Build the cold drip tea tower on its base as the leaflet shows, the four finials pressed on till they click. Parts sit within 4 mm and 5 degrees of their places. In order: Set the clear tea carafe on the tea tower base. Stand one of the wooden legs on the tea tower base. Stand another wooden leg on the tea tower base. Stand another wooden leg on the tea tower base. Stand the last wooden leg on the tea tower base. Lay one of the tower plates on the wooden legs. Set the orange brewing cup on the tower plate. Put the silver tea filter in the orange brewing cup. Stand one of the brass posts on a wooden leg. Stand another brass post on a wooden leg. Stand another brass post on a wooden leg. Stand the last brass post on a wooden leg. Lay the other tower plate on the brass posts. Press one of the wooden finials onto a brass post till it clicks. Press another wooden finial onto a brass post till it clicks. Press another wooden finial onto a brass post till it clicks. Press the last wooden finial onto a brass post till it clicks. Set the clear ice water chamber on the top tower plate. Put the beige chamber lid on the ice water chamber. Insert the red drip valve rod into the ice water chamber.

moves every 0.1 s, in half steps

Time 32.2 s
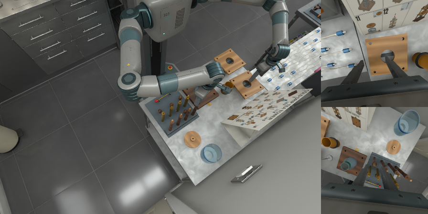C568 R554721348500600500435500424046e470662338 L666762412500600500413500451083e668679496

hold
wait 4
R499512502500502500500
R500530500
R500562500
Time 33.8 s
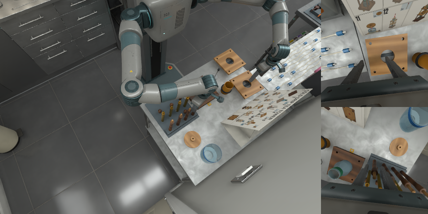C568 R554743348500600500434500425046e470674337 L666762412500600500413500451083e668679496

hold
hold
R497498500500500500465
hold
hold
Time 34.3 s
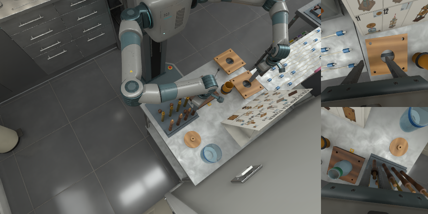C568 R554743348500600500434500425021e470674337 L666762412500600500413500451083e668679496

hold
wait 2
R499484502
R499468502
R503440505
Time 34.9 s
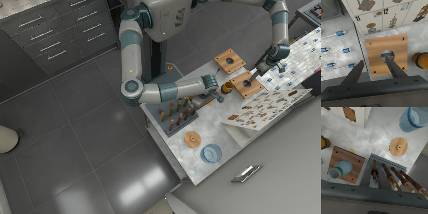C568 R554741348500600500434500425021e470673337 L666762412500600500413500451083e668679496

R511424515
R536428537
R561446564
R584466584
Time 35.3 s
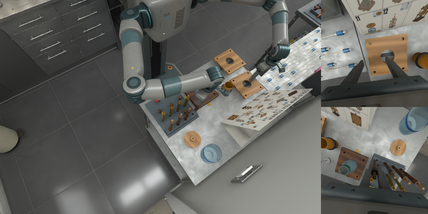C568 R559731352500600500434500425021e475667338 L665761412500600500413500451083e668679496

R594482593e611482522
R597492596
R597496596
R596498597
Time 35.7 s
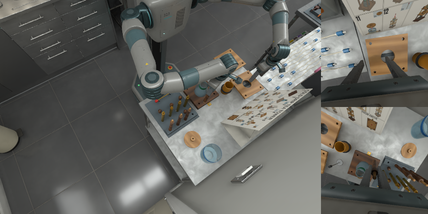C568 R575729367499600500434499425021e494665343 L666762412500600500413500451083e668679496

R594500596
R587508586
R573518575
R550528552
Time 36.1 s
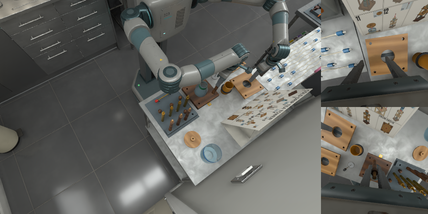C568 R589730382499600500434499425021e511665350 L666762412500600500413500451083e668679496

R529532531
R512528513
R502522507501498498500
R499514504
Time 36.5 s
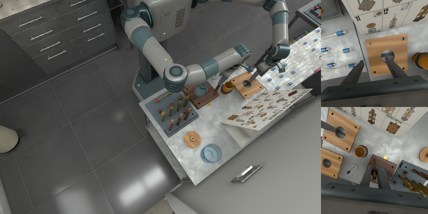C568 R593735386500600500434500425021e515668352 L666762412500600500413500451083e668679496

R499508502
R497504500
hold
hold
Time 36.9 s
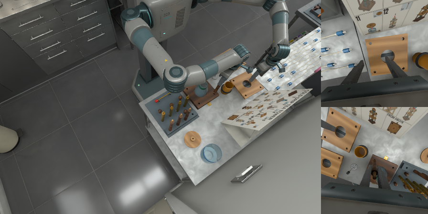C568 R594736386500600500435500424021e515669352 L666762412500600500413500451083e668679496

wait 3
R497500500
R498504499
R500508497
R500510497
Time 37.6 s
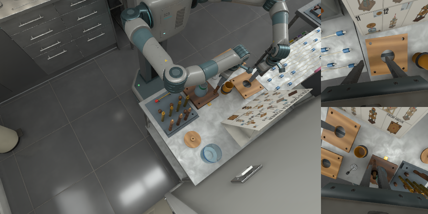C568 R594737386500600500435500424021e515670352 L666762412500600500413500451083e668679496

R498512499
R497512500
R497512500
R497512500
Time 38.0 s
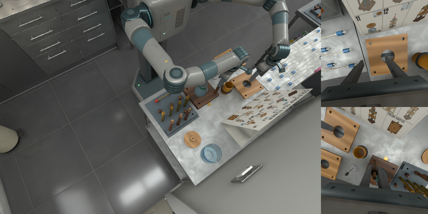C568 R594739385500600500435500424021e516671352 L666762412500600500413500451083e668679496

R499514502
R499514502
R499512502
R497512500
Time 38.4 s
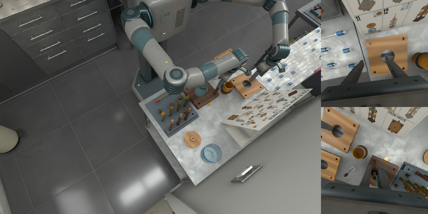C568 R594742385500600500435500424021e516673352 L666762412500600500413500451083e668679496

hold
hold
hold
R496500502
hold
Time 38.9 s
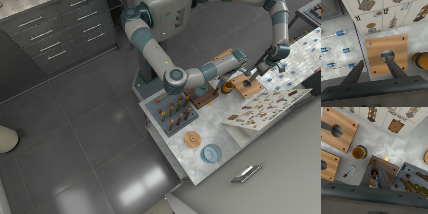C568 R594743385500600500435500424021e516673351 L666762412500600500413500451083e668679496

hold
R497500500500500500517
hold
hold
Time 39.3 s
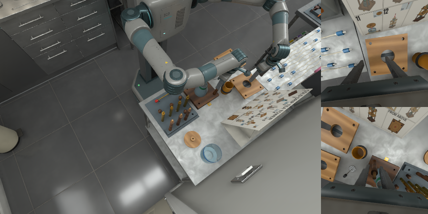C568 R594743385500600500435500424038e516673351 L666762412500600500413500451083e668679496

hold
hold
hold
R499482502
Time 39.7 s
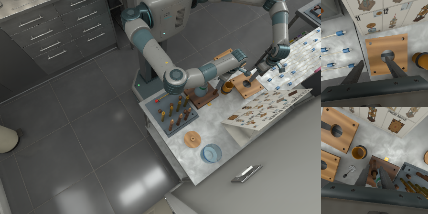C568 R594743385500600500435500424038e516673351 L666762412500600500413500451083e668679496

R497462500
R497426500
R496396499
R485378492
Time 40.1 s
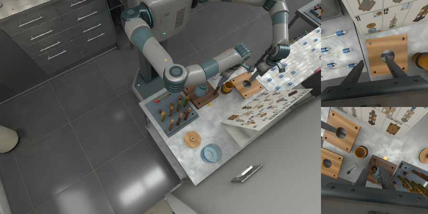C568 R594732385500600500435500424038e515668352 L666762412500600500413500451083e668679496

R472378481500502500500e476426497
R445402457500508500500
R419430435500512500508
R400462417500516500500
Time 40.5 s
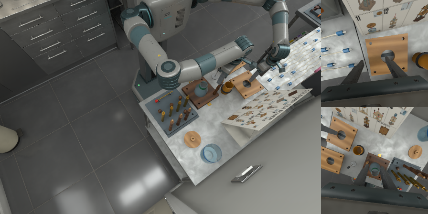C568 R586717378500600500432500427046e508658349 L666762412500600500413500451083e668679496

R392478408500516500500
R388488407502516501500
R388492407502516501500
R387492407500516500500
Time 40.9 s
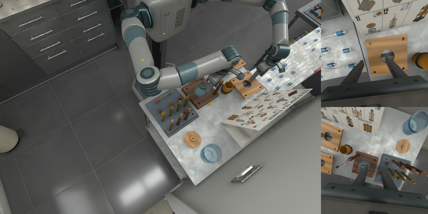C568 R568715362501600500425501434046e488658342 L666762412500600500413500451083e668679496

R387492407499516502500e381504478
R386494406499516502500e381506484
R388498410499516502500e387510489
R401512419500514500500e400520492
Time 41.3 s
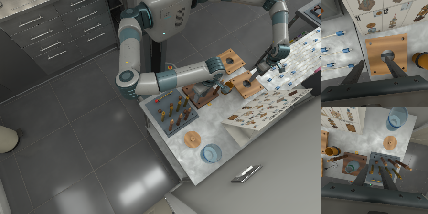C568 R551714347501600500420500441046e469659339 L666762412500600500413500451083e668679496

R418524433500512500500e422524495
R445532457e452522498
R470532476
R488524492
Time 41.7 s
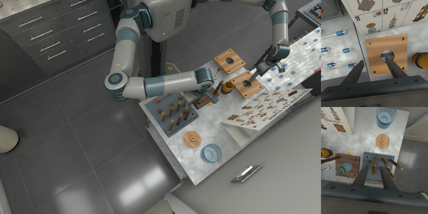C568 R542719340501600500417501444046e457662338 L665762412500600500413500451083e668679496

R496516499
hold
hold
hold
hold
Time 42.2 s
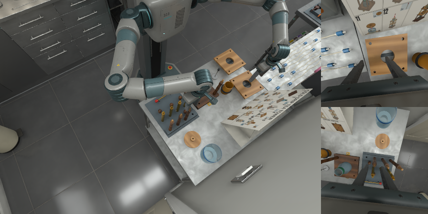C568 R542721340500600500417500444046e457663338 L665762412500600500413500451083e668679496

R497512500
R497530500500500503500
R496562499
R497586500
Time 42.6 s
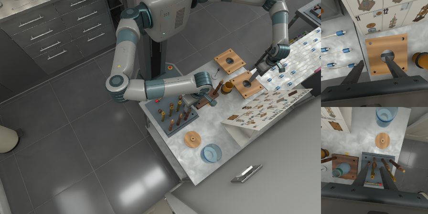C568 R542726339499600500417499444046e457665338 L666762412500600500413500451083e668679496

R497596500
R497592500
R497572500
R497550503
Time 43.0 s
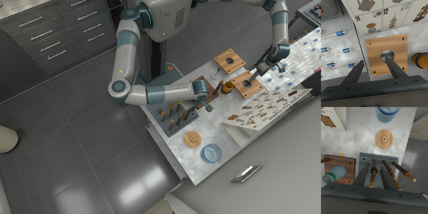C568 R542741339499600500417499444046e457674337 L665762412500600500413500451083e668679496

hold
hold
R499502502
hold
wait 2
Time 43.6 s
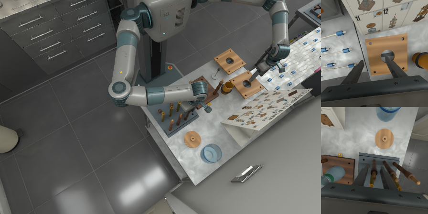C568 R542743339499600500417499444046e457676337 L666762412500600500413500451083e668679496

R499498502500500500466
hold
hold
hold
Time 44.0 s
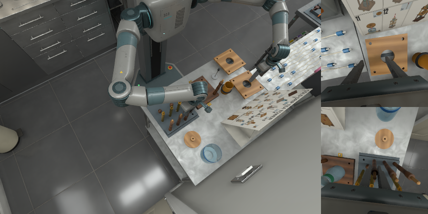C568 R542743339499600500417499444021e457676337 L666762412500600500413500451083e668679496

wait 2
R499480502
R499460502
R502424510e504458501
R507396522e511444502
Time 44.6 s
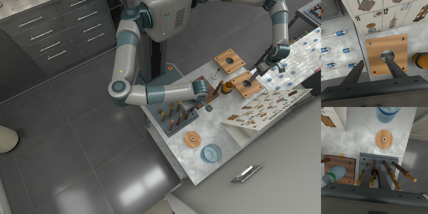C568 R542738340499600500417499444021e457673337 L666762412500600500413500451083e668679496

R519380546e526434504
R529380568e543434506
R539392590500500500500e557438508
R545406603e569444510
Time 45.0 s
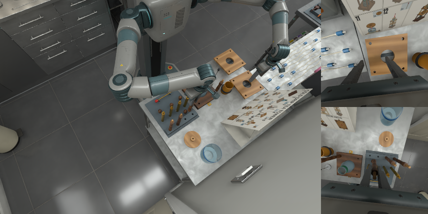C568 R546720348499600500417499444021e462662338 L665762412500600500413500451083e668679496

R549426617e575448512
R552446626e587456515
R557466632e593462518
R560482635
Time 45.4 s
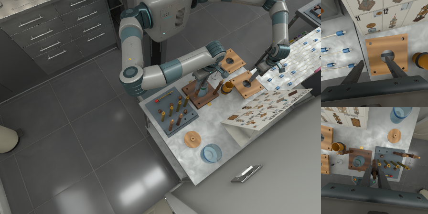C568 R555710368499600499417499444021e475654341 L666762412500600500413500451083e668679496

R559494636503500500500
R559500636
R557510638
R556524634
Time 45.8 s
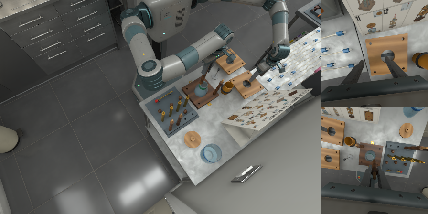C568 R564710390499600500417499444021e493650345 L666762412500600500413500451083e668679496

R551550621e606512537
R544576608
R534596586
R526604565
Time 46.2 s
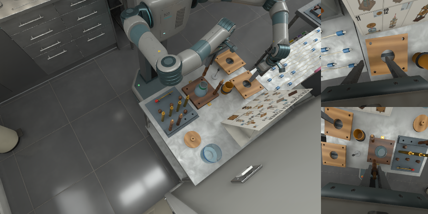C568 R572718406499600500417499444021e510653351 L666762412500600500413500451083e668679496

R514594542
R507574525
R501550511
R499532504
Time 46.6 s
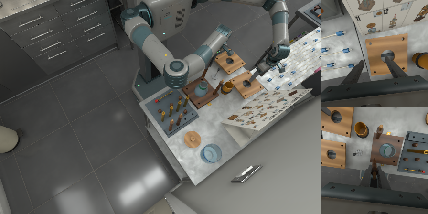C568 R575734413499600500417500444021e516662353 L666762412500600500413500451083e668679496

R499520502
hold
R497504500
hold
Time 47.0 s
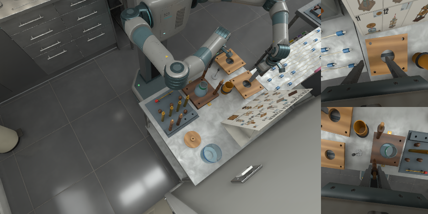C568 R575736413499600501417500444021e516664353 L666762412500600500413500451083e668679496

R497500500
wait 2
R497500500
R498504499
R498508499
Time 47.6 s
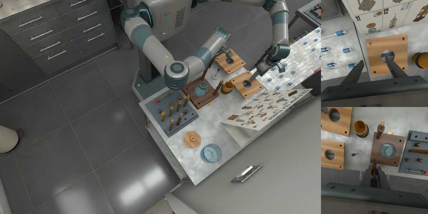C568 R575737413499600500417500444021e516664353 L666762412500600500413500451083e668679496

R498512496
R497512497
R498512499
R497512500
